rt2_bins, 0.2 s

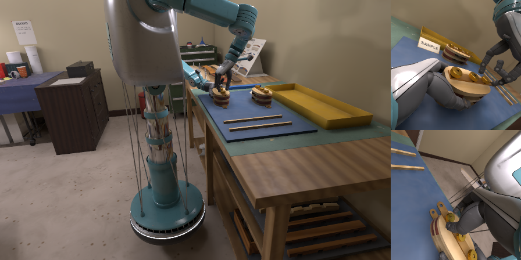R 323 -131 959, 0 1 -100, -98 -18 0, 17, tips 15 25 124, 15 69 125, 6 43 74. L 340 -61 901, -25 -92 -31, -97 24 7, 70, tips 16 -4 125, 22 -91 125, 5 -88 125. Base. Camera -218 -1164 1266, 32 85 -41, 93 -37 -5

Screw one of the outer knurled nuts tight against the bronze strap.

0 127 128 127 127 128 212 210 128 128 128 128 128 128 128 128 128 128 128 128 128 128 128 108 128 128 128 128 128 128 128 128 128 128 128 128
